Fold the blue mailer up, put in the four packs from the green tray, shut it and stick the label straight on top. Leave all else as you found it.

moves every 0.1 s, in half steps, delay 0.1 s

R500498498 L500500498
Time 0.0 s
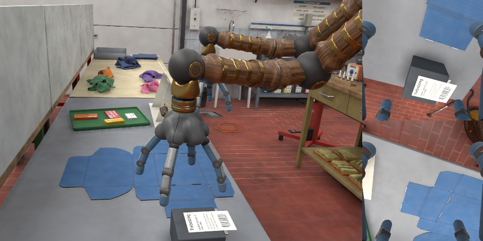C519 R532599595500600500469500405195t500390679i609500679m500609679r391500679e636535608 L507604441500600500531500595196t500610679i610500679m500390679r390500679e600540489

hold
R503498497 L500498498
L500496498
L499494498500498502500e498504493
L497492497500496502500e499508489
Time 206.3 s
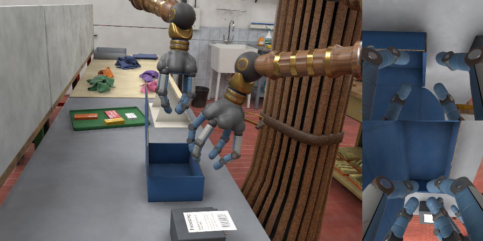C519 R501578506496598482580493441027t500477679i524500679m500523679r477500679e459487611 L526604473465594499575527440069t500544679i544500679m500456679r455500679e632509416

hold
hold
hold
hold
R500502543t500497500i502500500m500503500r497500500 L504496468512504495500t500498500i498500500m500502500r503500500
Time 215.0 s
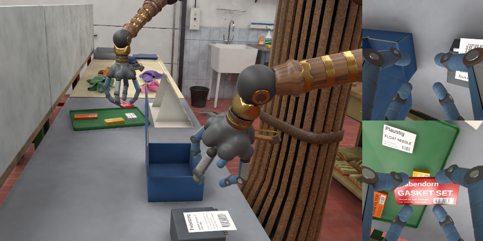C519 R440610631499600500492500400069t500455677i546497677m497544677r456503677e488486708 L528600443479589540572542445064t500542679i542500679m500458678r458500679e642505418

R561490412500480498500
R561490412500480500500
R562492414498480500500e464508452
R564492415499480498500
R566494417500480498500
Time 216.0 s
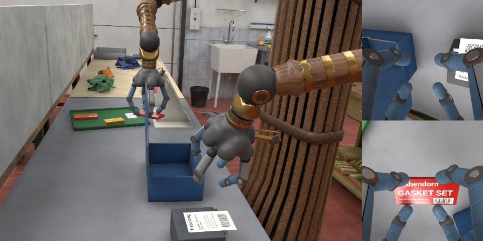C519 R476607583500600500531500405069t500455677i546497677m497544677r456503677e470493681 L528600443479589540572542445064t500542679i542500679m500458678r458500679e642505418

R574498424500480500500
R572498423498480500500
R569498422498480500500e478520404
R564498423500480500500
R555498419500480500500
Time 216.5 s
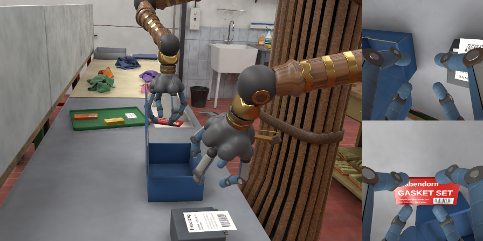C519 R495606561500600500549500413069t500455677i546497677m497544677r456503677e463500657 L528600443479589540572542445064t500542679i542500679m500458678r458500679e642505418

R546498414498480500500
R532500411498480500500
R521500408498480500500e501506397
R511500404498480500500e505500396
R502500402498480500500e510500401
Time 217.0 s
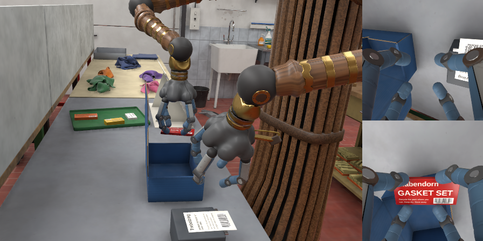C519 R504607536500600500565500424069t500455677i546497677m497544677r456503677e461504628 L528600443479589540572542445064t500542679i542500679m500458678r458500679e642505418

R496502400498480500500
R492504399498480500500
R492512405498482501500
R492522416498486501500e526510420
R493536428498492501500e529520431
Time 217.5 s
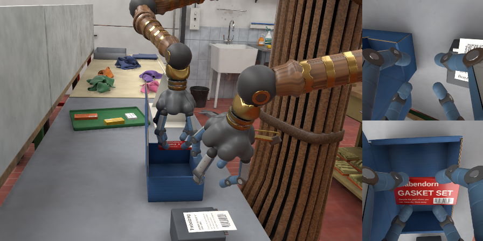C519 R503609508500600500577500437069t500455677i546497677m497544677r456503677e466505602 L528600443479589540572542445064t500542679i542500679m500458678r458500679e642505418

R495550443498496501500e531528442
R499564454
R499570463
R498570473
R500564482
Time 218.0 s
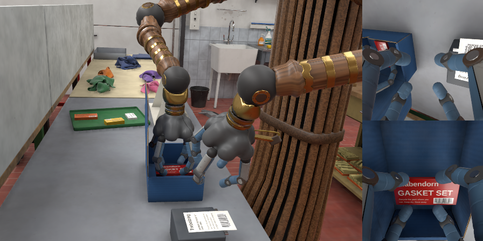C519 R502623494501600501579500439069t500455677i546497677m497544677r456503677e475513587 L528600443479589540572542445064t500542679i542500679m500458678r458500679e643505417

R500552490e524526479
R500538498t500504499
R500518502t500501500i496503499m503498499r502497499
Rt500493501i505504501m503506501r494496501
Rt500488502i511504502m503512502r488496502
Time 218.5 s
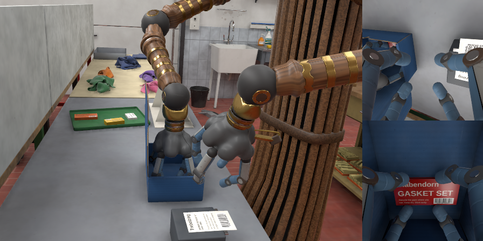C519 R502635490500600500579500439069t500455677i546496677m497544677r456504677e480519582 L528600443479589540572542445064t500542679i542500679m500458678r458500679e642505417

Rt500487502i512504502m503514502r487497502
Rt500490502i511503502m501512502r489498502
Rt500496501m500505501
Rt500501500m500503501
Rr497500500
